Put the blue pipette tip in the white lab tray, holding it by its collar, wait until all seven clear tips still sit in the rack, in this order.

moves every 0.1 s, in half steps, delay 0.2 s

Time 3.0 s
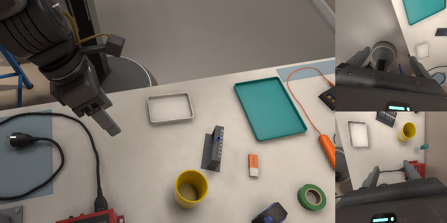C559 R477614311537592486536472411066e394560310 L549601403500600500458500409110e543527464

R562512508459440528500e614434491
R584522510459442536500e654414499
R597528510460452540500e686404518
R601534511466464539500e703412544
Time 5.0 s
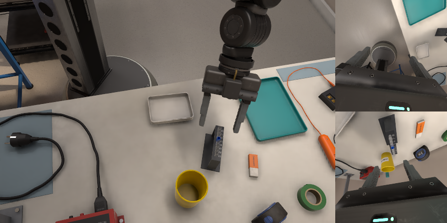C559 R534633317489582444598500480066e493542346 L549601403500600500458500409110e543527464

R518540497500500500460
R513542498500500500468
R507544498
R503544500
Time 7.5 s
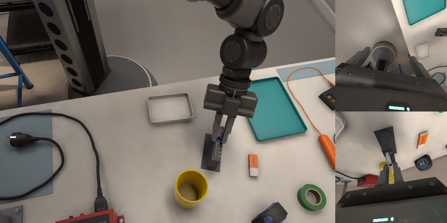C559 R537647316488582444598500480010e498554348 L549601403500600500458500409110e543527464

hold
hold
hold
R500494500
R500482500
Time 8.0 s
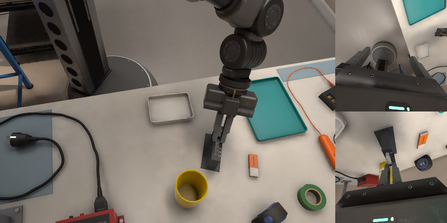C559 R537647316488582444598500480008e498554348 L549601403500600500458500409110e543527464

R500462500
R500440500
R502426501e490442502
R499420502
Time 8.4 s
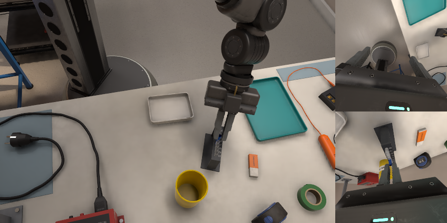C559 R537642316488582444598500480008e497551348 L549601403500600500458500409110e543527464

R492426506502508494500
R478436513509520481500e457432473
R461454524516534469500e437434453
R443474538526546461500e419452432
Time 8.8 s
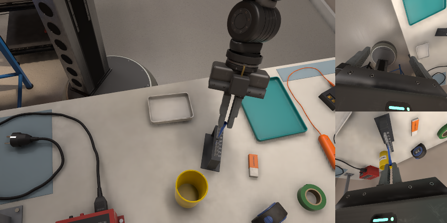C559 R536627317489583446597497476008e494540347 L549601403500600500458500409110e543527464

R437496551530552460500e412480421
R436514561531556461500e414500422
R437530570534558464500e418520426
R440542575536558468500e424532434
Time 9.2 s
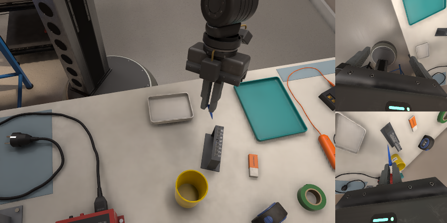C559 R525623325498592462581479446008e479530335 L549601403500600500458500409110e543527464

R443558575538560472500e430554437
R448570572539560476500e436572442
R458576561538556480500
R471572546533546484500 L500500500
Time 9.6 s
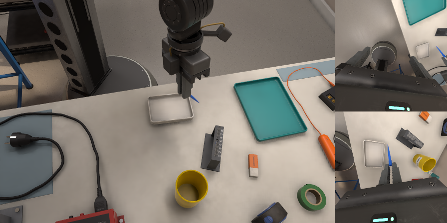C559 R513632340509598484547481414008e464535322 L549601403500600500458500409110e543527464

R481560531525534490500
R489544519518522494500
R492526512511514496500
hold
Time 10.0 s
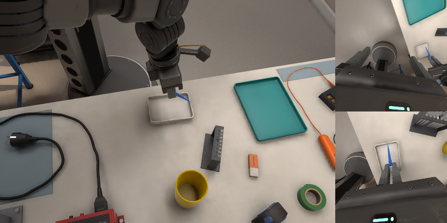C559 R508645348516599500519497402008e454549314 L549601403500600500458500409110e543527464

hold
hold
R495508506
R489518509
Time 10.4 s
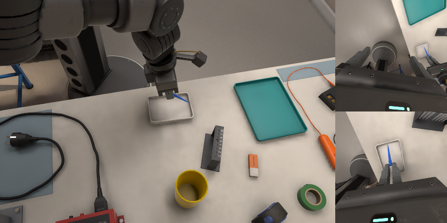C559 R507647349518598502514500401008e452553313 L549601403500600500458500409110e543527464

R485530505
R483536501
R479536497
R473534498
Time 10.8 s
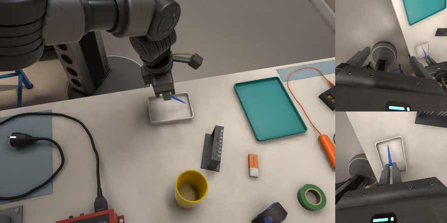C559 R505652350518598502515500401008e452555312 L549601403500600500458500409110e543527464

R471534496
R474536496e487520494
R483534498
R489530498
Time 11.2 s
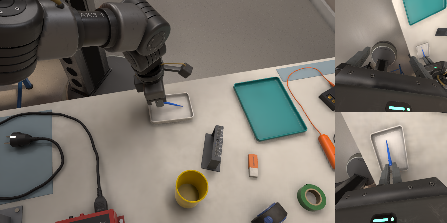C559 R500659349518598502515500401008e449560311 L549601403500600500458500409110e543527464

R494524500
R497516500
hold
R500502500
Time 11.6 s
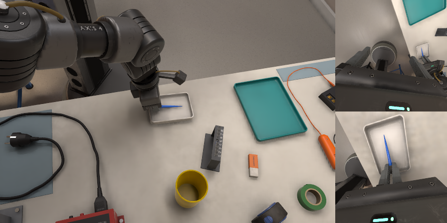C559 R498665349518598502515500401008e448564311 L549601403500600500458500409110e543527464

hold
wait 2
R500500500500500500514
hold
hold
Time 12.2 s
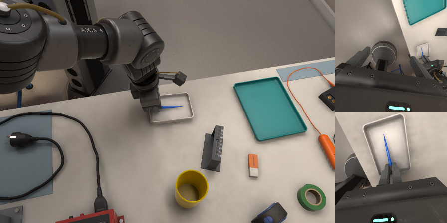C559 R498665349518598502515500401008e448564311 L549601403500600500458500409110e543527464

hold
R499492502
R499476502
R500454500
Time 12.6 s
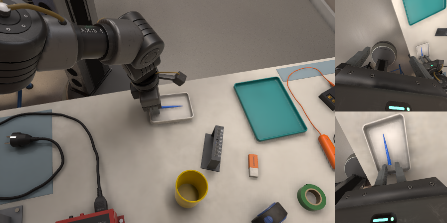C559 R498665349518598502515500401022e448564311 L549601403500600500458500409110e543527464

R500434500
R500420500e492446501
R500414500e490440502
R500424500
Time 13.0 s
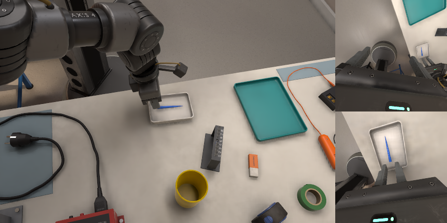C559 R498655349518598503515500401022e446560310 L549601403500600500458500409110e543527464

R499444502
R500466500
R500486500
hold
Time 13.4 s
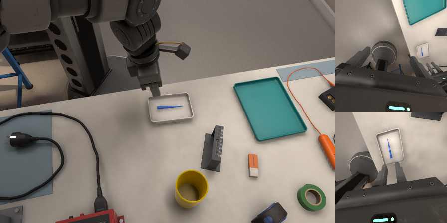C559 R498641349518598502515500401022e444550310 L549601403500600500458500409110e543527464

hold
hold
hold
hold
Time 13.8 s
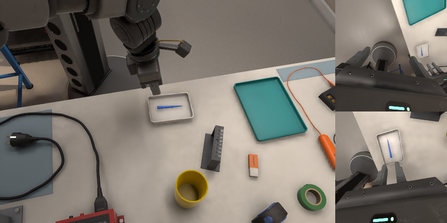C559 R498640349518598503515500401022e443548310 L549601403500600500458500409110e543527464

hold
hold
hold
hold
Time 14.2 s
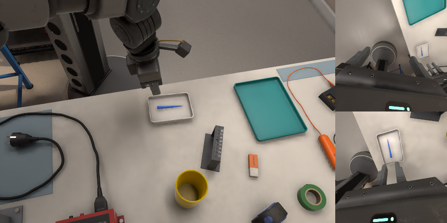C559 R498640349518598502515500401022e443548310 L549601403500600500458500409110e543527464

hold
hold
hold
hold
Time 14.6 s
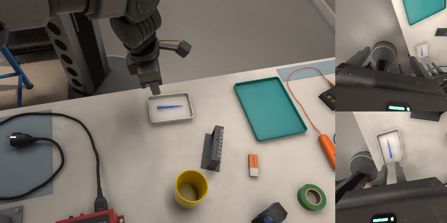C559 R498640349518598502515500401022e443549310 L549601403500600500458500409110e543527464

hold
hold
hold
hold
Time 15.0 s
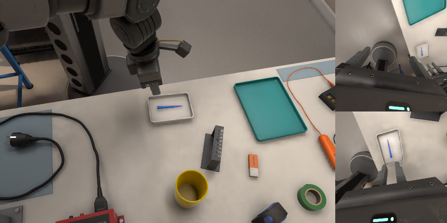C559 R498640349518598502515500401022e443549310 L549601403500600500458500409110e543527464

done
